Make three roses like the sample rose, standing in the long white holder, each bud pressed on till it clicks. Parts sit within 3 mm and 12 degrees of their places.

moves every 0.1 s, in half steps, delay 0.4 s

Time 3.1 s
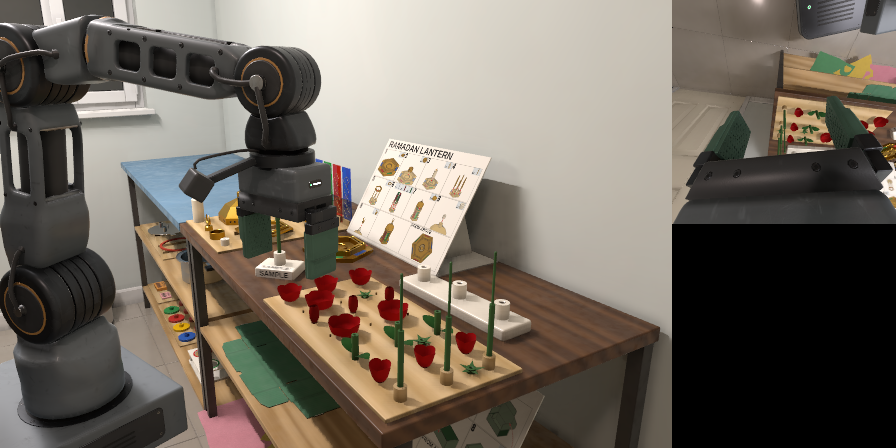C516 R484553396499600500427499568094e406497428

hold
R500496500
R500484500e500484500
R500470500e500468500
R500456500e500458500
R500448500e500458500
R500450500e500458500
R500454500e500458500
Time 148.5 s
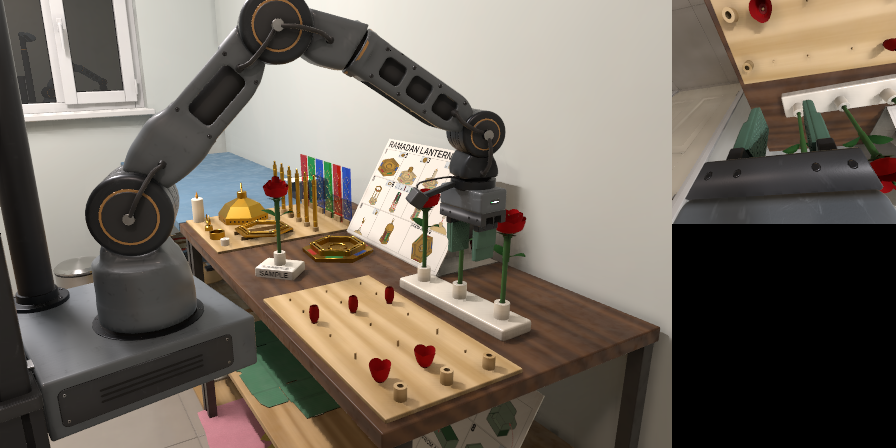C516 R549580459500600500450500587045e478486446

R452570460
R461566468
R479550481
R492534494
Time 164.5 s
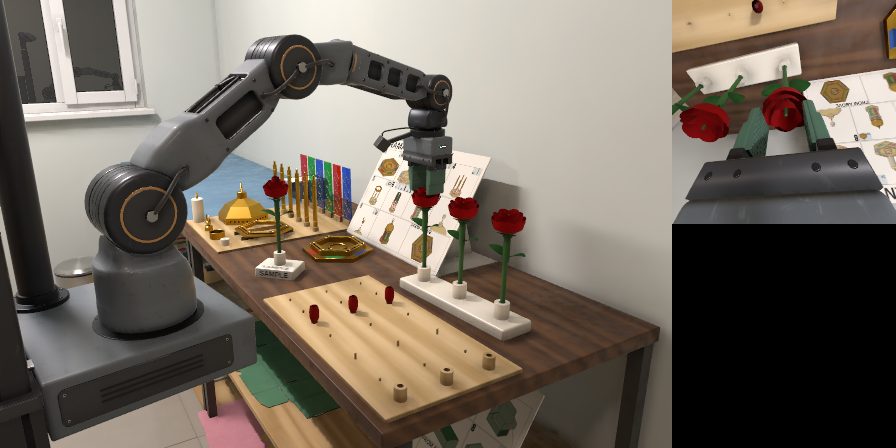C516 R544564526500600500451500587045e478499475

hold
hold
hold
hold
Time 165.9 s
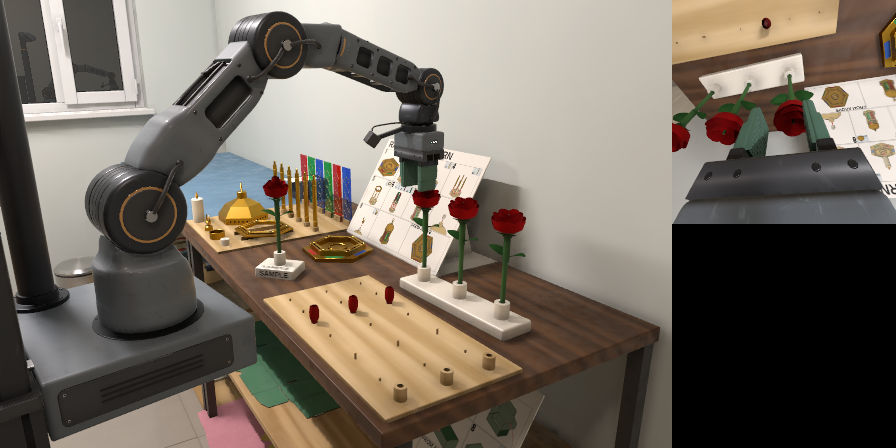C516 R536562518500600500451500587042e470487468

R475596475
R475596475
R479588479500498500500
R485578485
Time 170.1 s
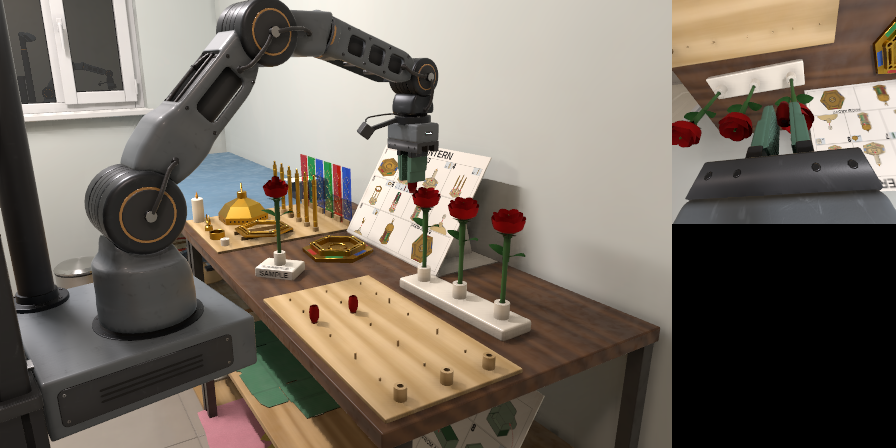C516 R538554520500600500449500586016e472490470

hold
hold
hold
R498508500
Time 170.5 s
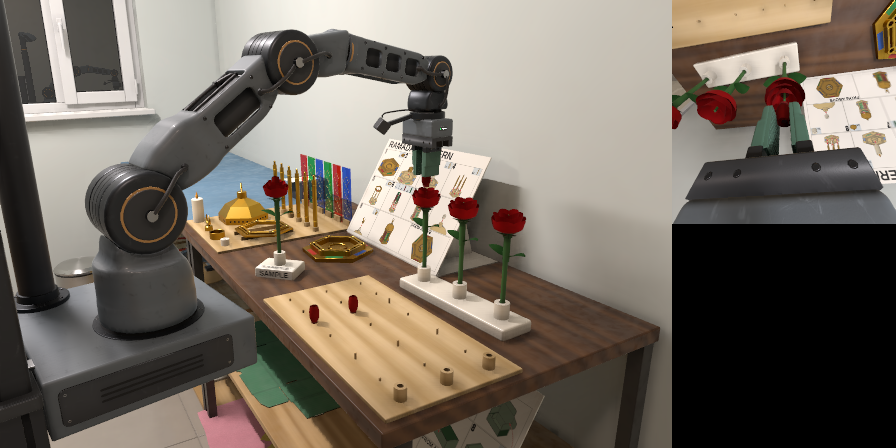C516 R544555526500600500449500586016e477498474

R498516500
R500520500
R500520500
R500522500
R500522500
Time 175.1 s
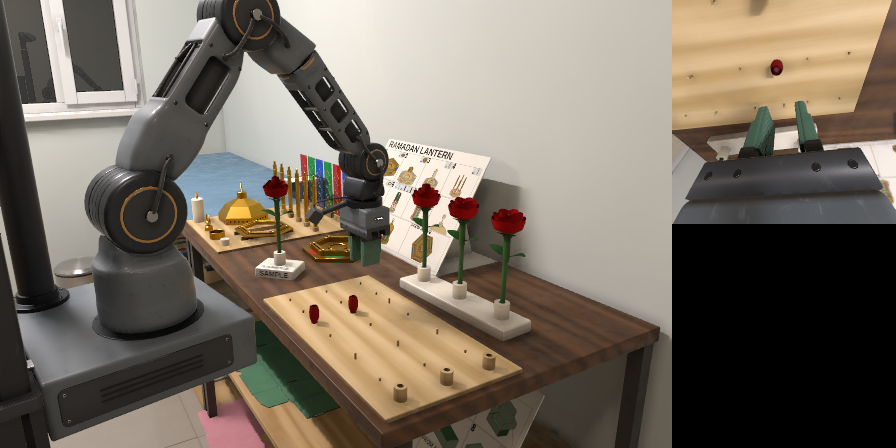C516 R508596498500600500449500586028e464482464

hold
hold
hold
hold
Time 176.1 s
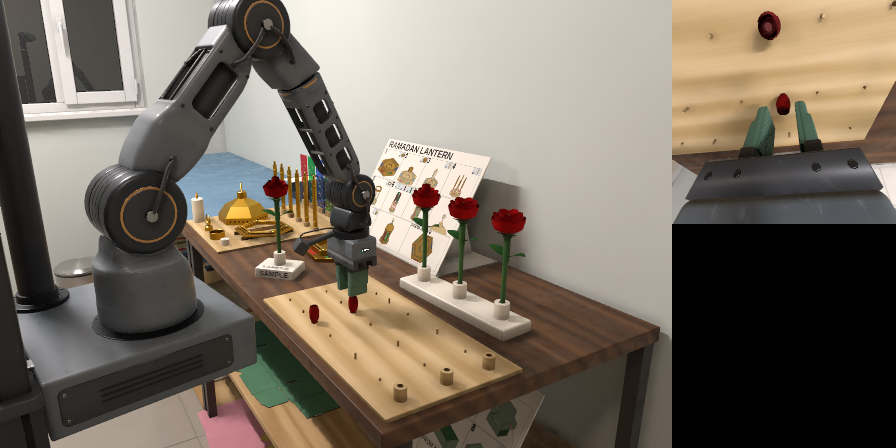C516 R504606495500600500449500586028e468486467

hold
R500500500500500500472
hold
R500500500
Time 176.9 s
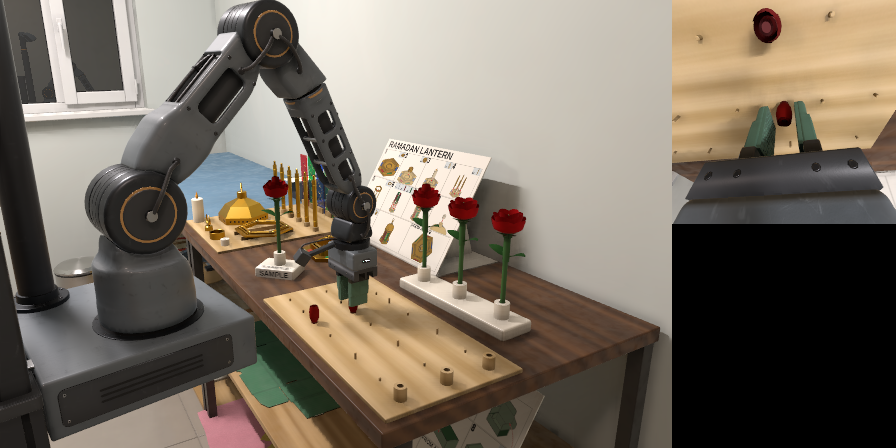C516 R504610495500600500449500586018e470487469

hold
R500488500
R500476500
R508464500
R518458503
R538446505
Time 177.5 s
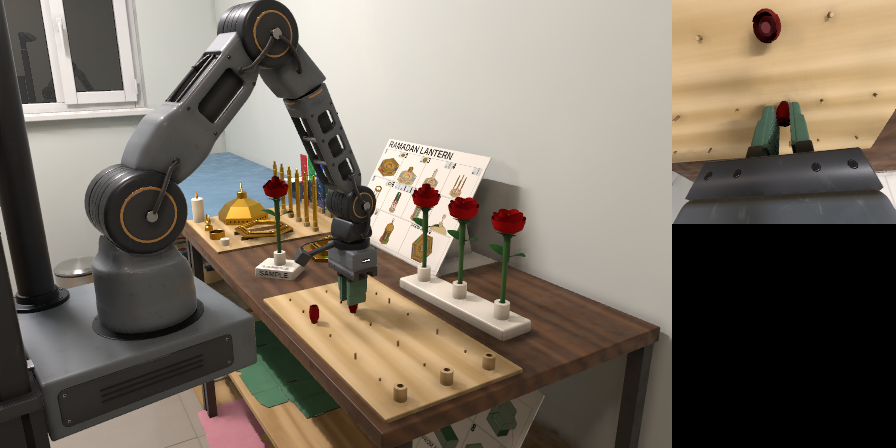C516 R504609495500600500449500586016e469487468

R554434506
R564424507
R566420509
R568420509
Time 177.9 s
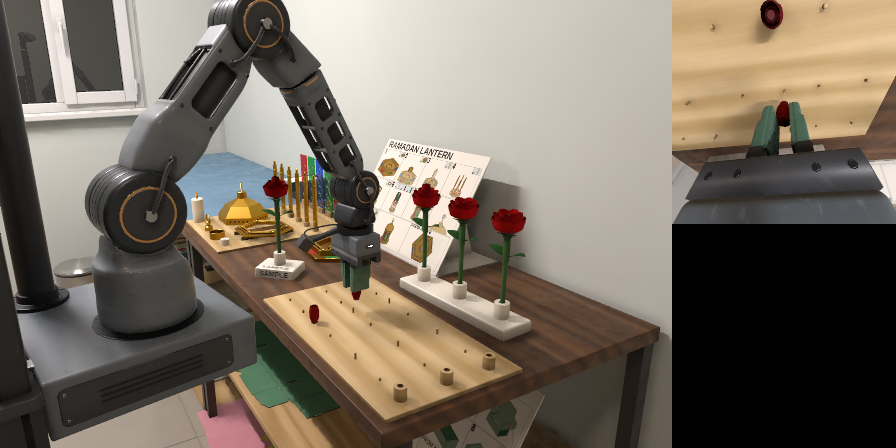C516 R508600496500600500449500586016e466483465

R568422509
R568420509
R568420509
R568422509
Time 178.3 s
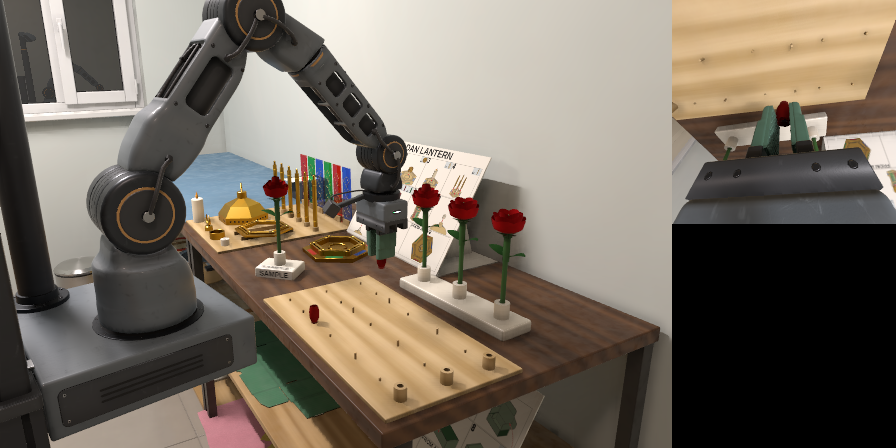C516 R522584498500600500449500586016e466482461

R568422509
R570428509
R574438509
R574462511
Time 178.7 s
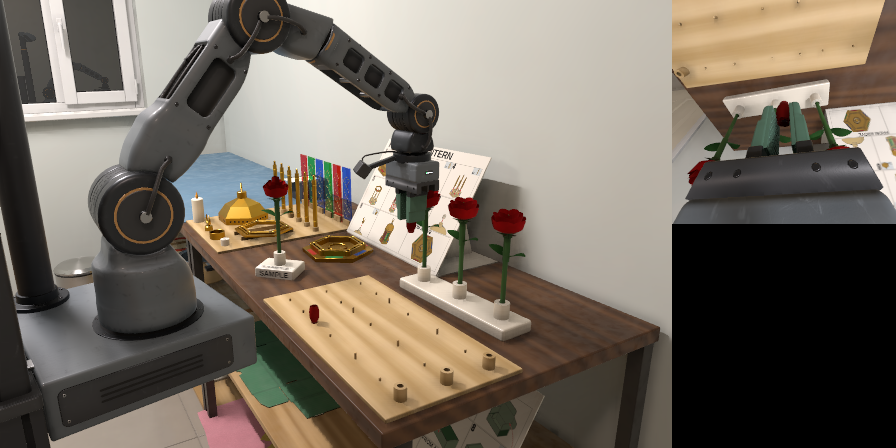C516 R537567499499600500449500586016e469483460

R568486511
R548506506
R526514503
hold
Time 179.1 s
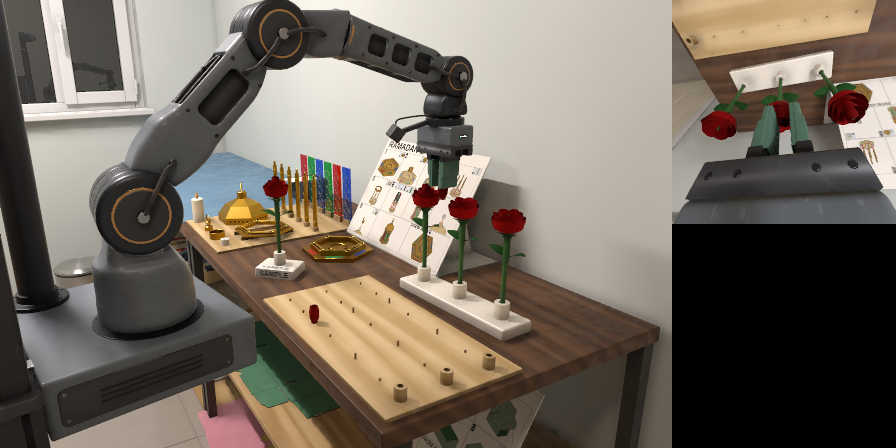C516 R552554501499600500449499586016e478491462

hold
hold
hold
R502508500
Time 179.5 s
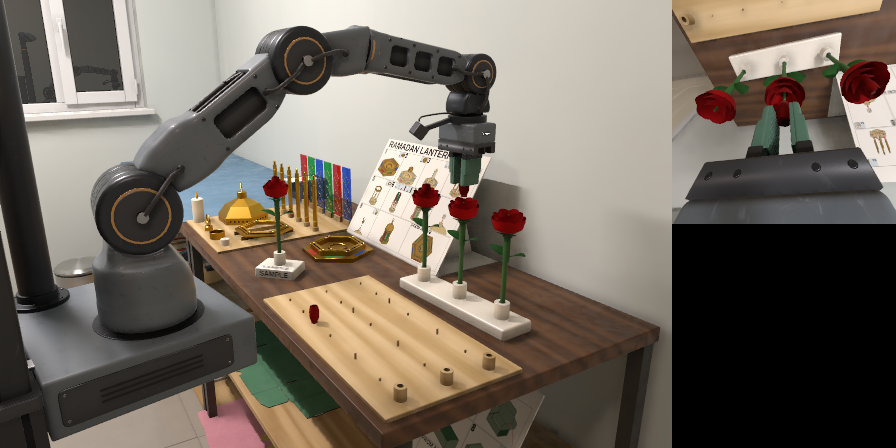C516 R558555502500600500449500586016e483497464

R502516500
R500522500
R500522502
R500522502
R500522500
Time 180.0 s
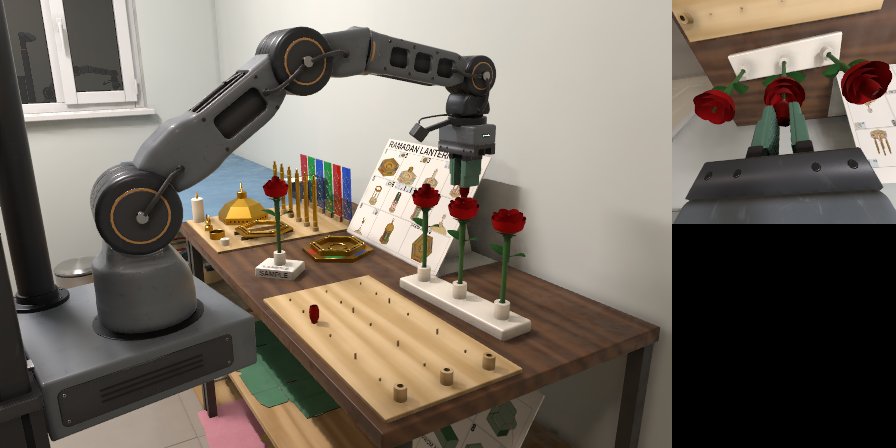C516 R559557502500600500449500586016e483498464

R500518500
R500514500
R500518500
R500520500
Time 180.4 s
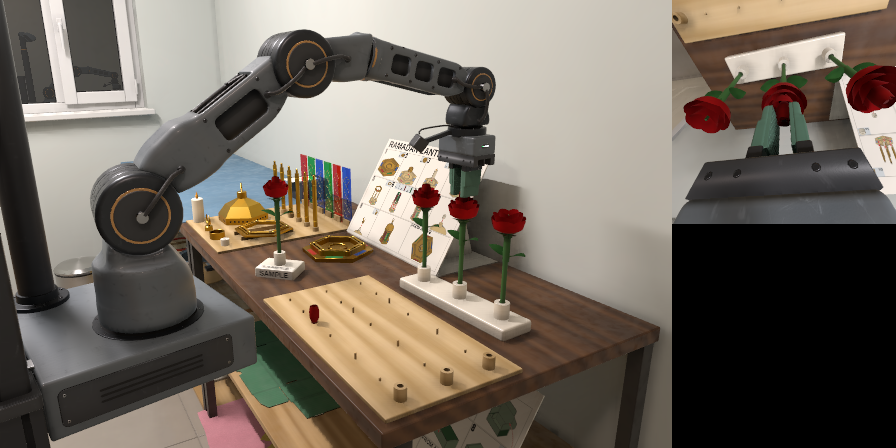C516 R559562502500600500449500586016e484498465

R500520500
hold
R500512500
R500506500
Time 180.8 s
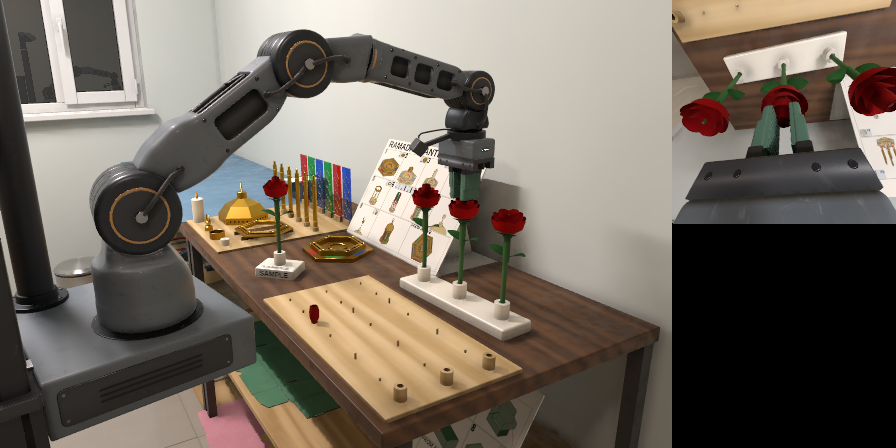C516 R559562502500600501449500586016e484498465

R500498500
R500492500
R500490500
hold
hold
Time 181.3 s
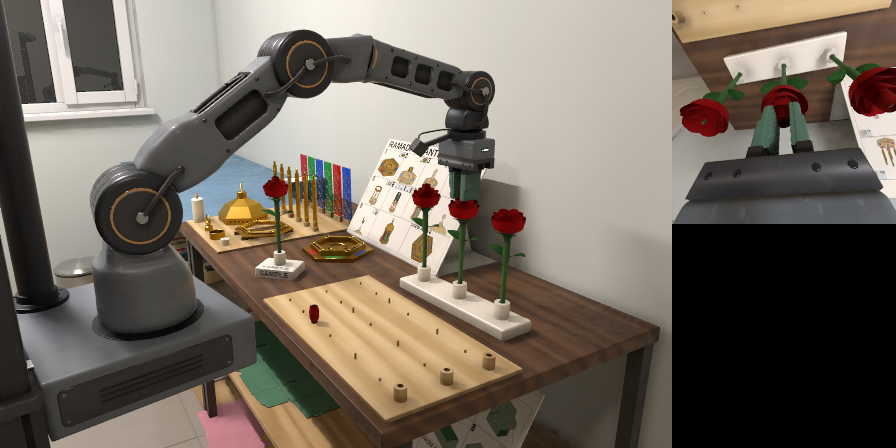C516 R559562502500600500449500586016e484498465

hold
R500504500
R500510500500500500512
hold
hold
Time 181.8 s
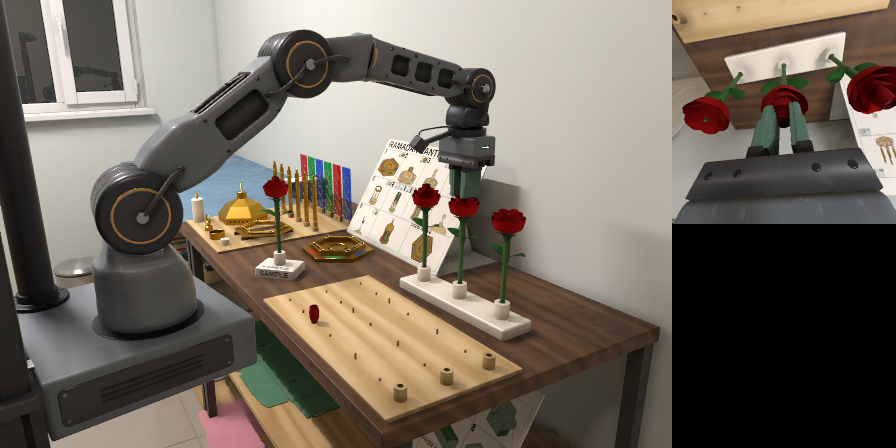C516 R559561502500600500449500586016e484498465

hold
hold
hold
R500488500
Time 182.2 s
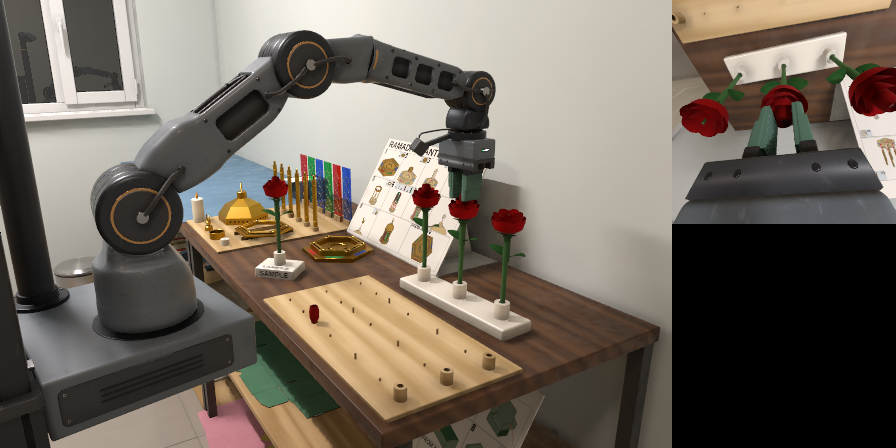C516 R559562502500600500449500586028e484499465

R498476498
R488466496
R476466495
R452486490
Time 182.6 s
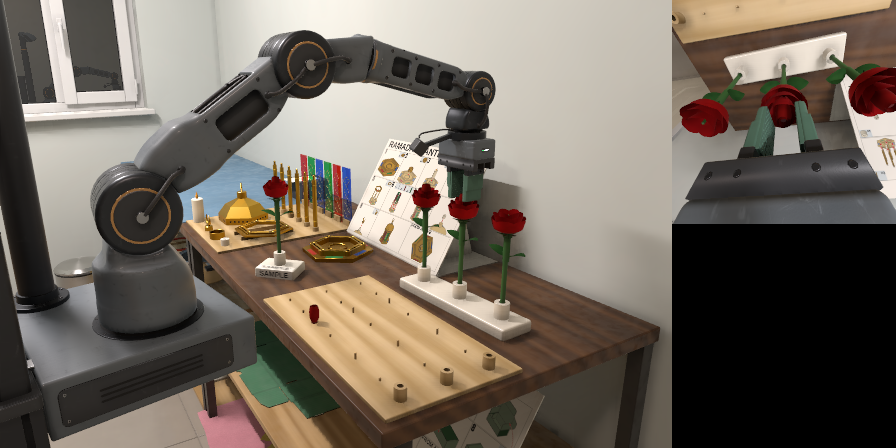C516 R559561502500600500449500586028e484498465

R431514483
R417538479
R413552481
R413560481
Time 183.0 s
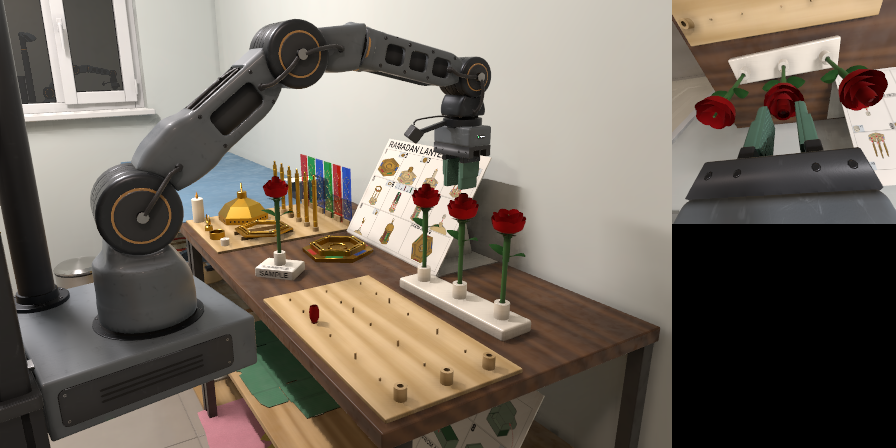C516 R553556501500600500449500586028e479492463

R413560481
R413560479
R413560481
R415560481
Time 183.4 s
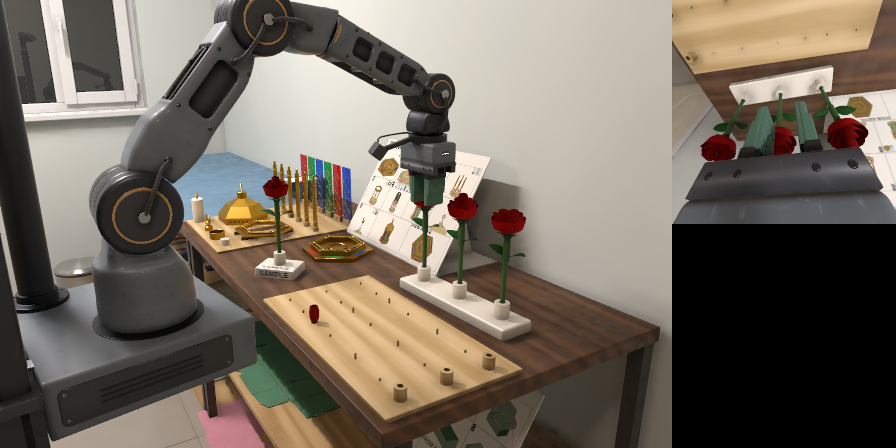C516 R535566497500600500449500586028e468481459

R415558481
R413558481
R413560479
R415560479
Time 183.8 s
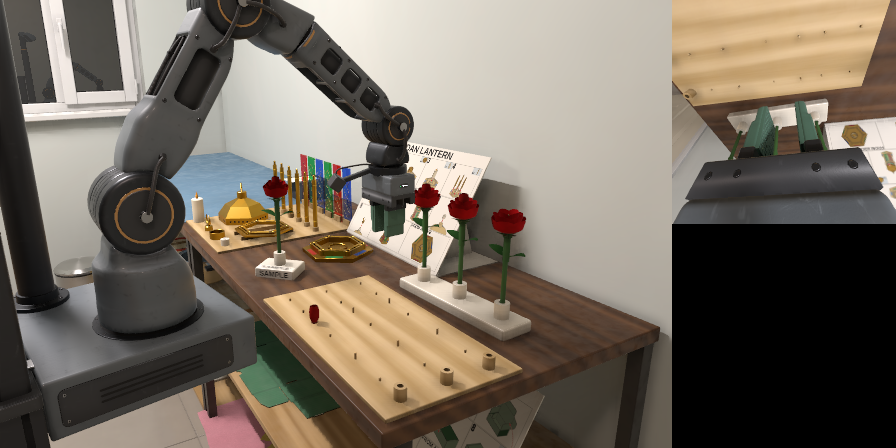C516 R517579493500600500449500586028e460477457

R417560481
R427558485
R440556488
R466546491
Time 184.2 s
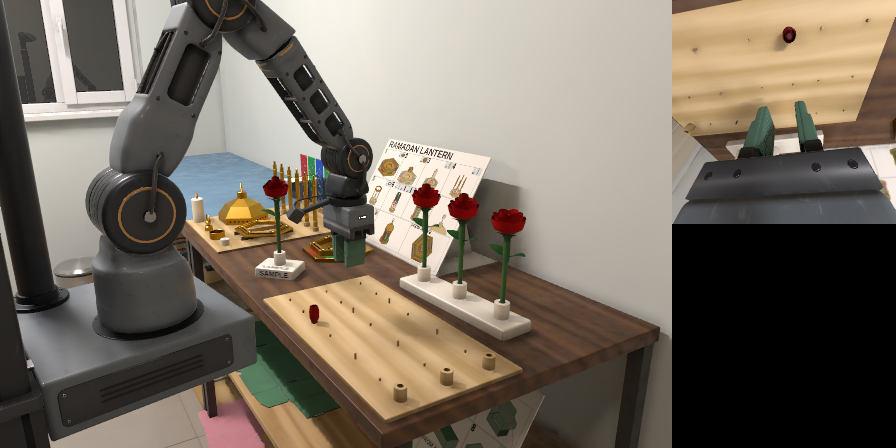C516 R498591488500600500449500586028e456475457

R486534495
R498518500
hold
hold
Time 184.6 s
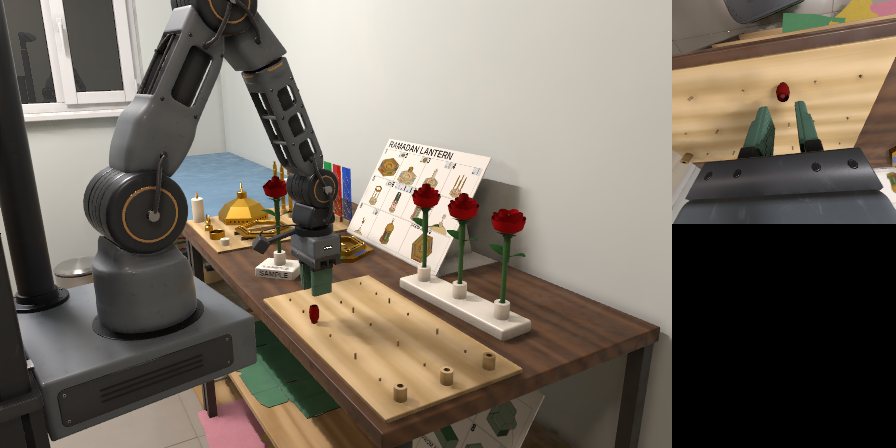C516 R486603486500600500449500586028e457477461

hold
hold
R500510498
R500520496
R500526498
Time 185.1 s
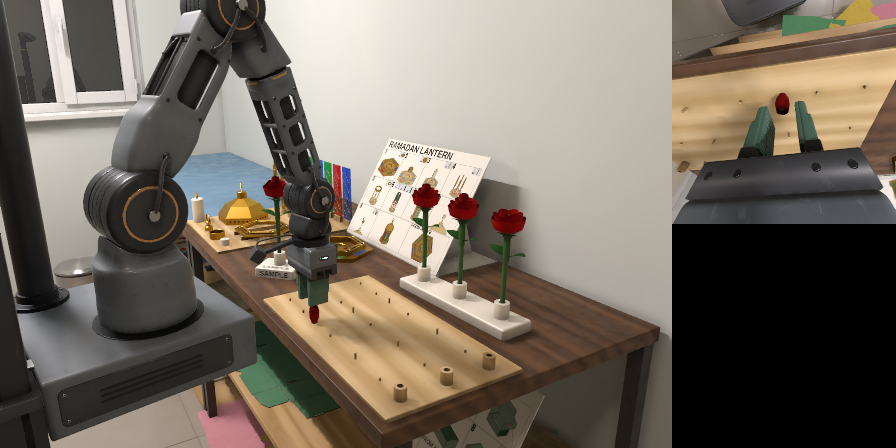C516 R485605486500600500449500586028e458478463

R500522500
R500514500
hold
hold
R500498500500502500472
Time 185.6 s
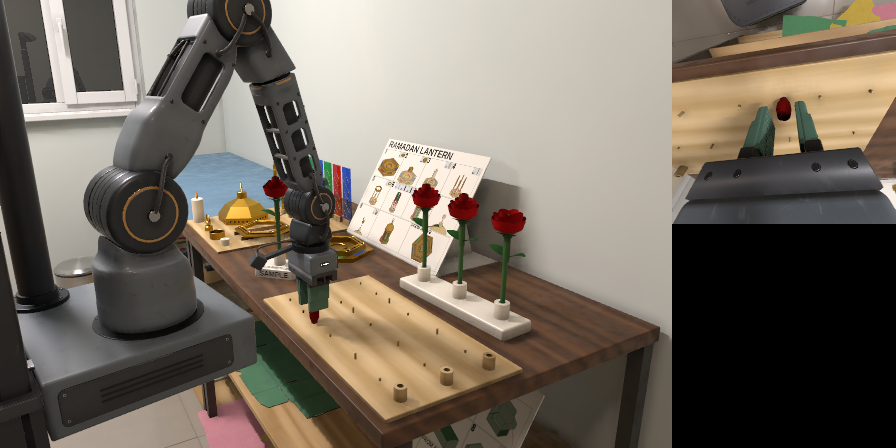C516 R485609485500600500449500586028e462481465

hold
R500500500
hold
hold
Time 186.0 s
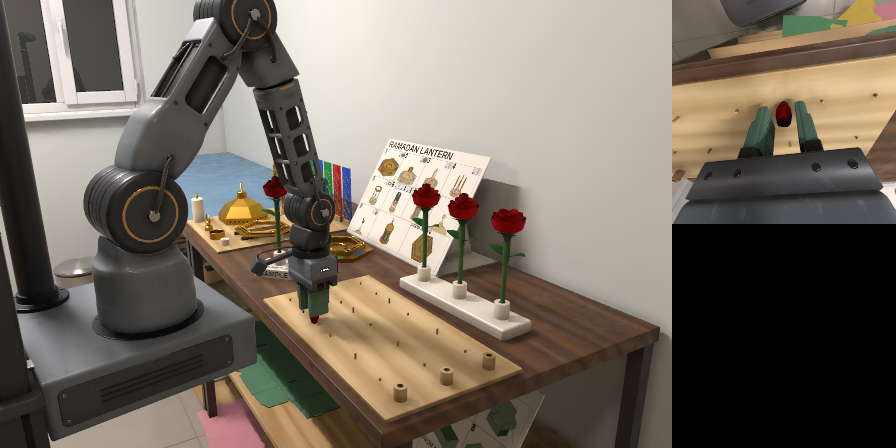C516 R485610485500600500449500586028e462481465

hold
hold
hold
R500488500
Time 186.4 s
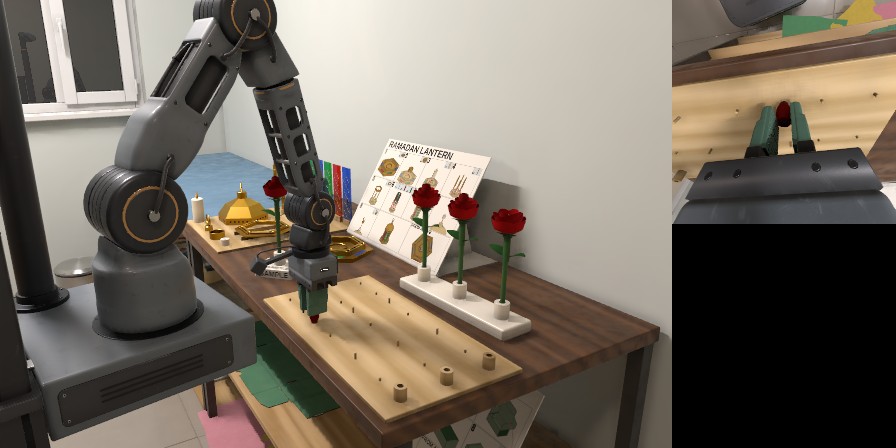C516 R485610485500600500450500586017e462481465

R502476500
R510468498
R522466497
R544460496
R564454495
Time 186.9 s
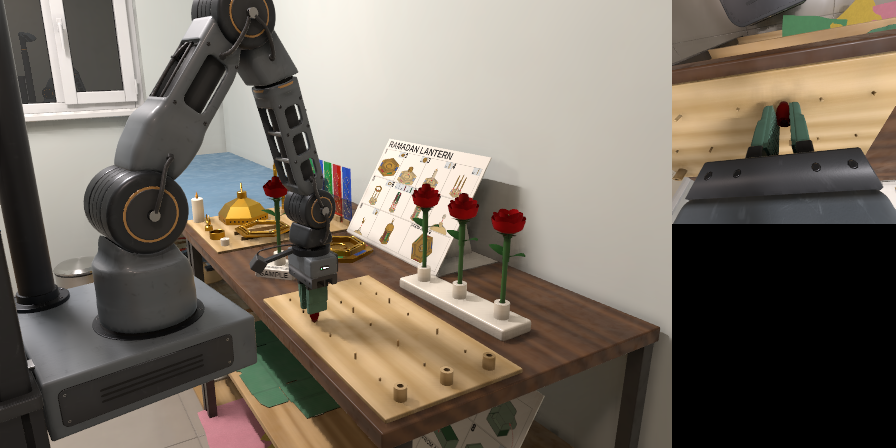C516 R486608485500600500450500586016e461480464

R580446493
R588442493
R590442494
R590442494
